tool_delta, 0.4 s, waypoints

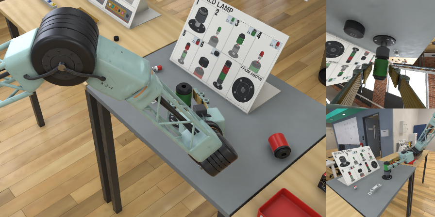R 73 894 991, -19 26 95, -98 0 -20, 66. Base. Camera 1009, 0 69 72, 100 0 0

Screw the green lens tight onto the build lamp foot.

R495501502465534484500
